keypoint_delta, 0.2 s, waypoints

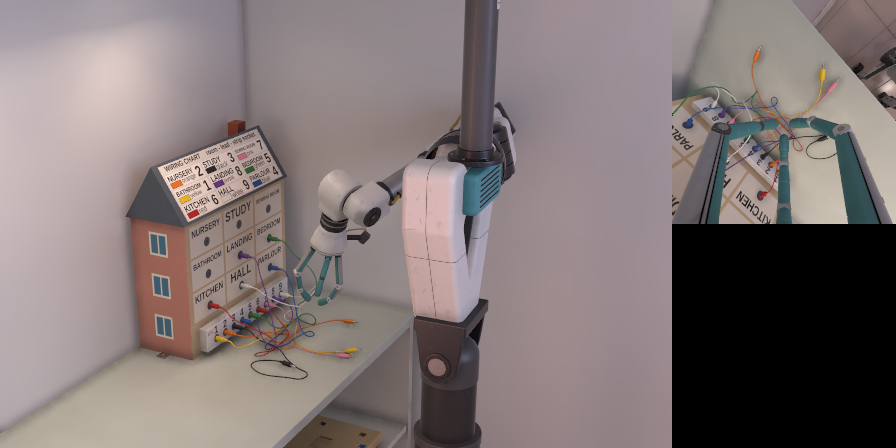R -51 880 2025, -20 94 26, -24 21 -95, 20, tips 0 -16 200, 14 8 200, -14 8 199. Base. Camera 1011, 0 33 94, 100 1 0

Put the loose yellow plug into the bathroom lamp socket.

R499516491553511480534506497t500500500i500500500m500500500 B500500500
